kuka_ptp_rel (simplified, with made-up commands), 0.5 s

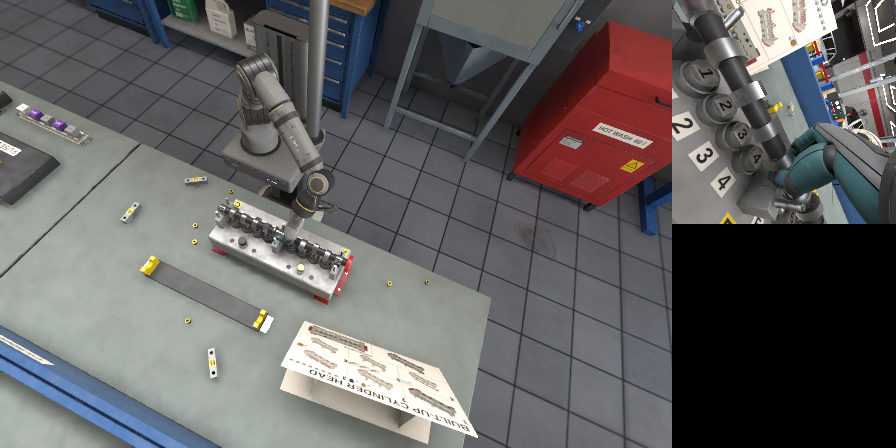R joints -39 25 21 98 -57 65 78, 405 299 138, 1 -33 -94, 100 2 1, 0, tips 14 31 103, 14 44 104, 6 38 53. Torso joints 563. Base. Camera 757 521 990, -47 -11 -87, -41 91 10

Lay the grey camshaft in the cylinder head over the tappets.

PTP_REL {A1 -0.70, A2 0.87, A3 -0.65, A4 1.23, A5 -1.82, A6 -1.23, A7 3.33}
GRIP(0.4)
